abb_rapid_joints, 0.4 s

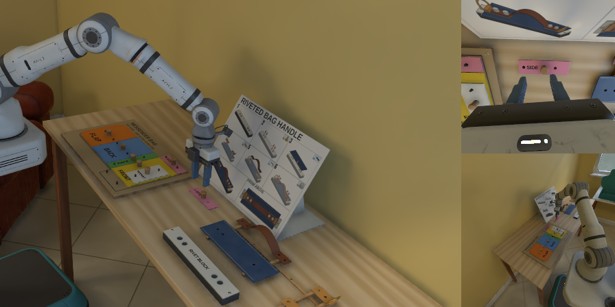R joints 55 53 73 0 54 -53, 442 -543 68, 0 0 -100, -4 -100 0, 44. Torso joints 501. Camera -551 -1620 955, 63 61 -47, 73 -68 9
MoveAbsJ [54.9,53.4,73.0,0.2,53.8,-52.6], vmax, fine, tool0;
g_MoveTo 44.4;
Set_torso [501.4];

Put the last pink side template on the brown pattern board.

MoveAbsJ [55.3,56.4,69.2,0.2,54.5,-46.9], vmax, fine, tool0;
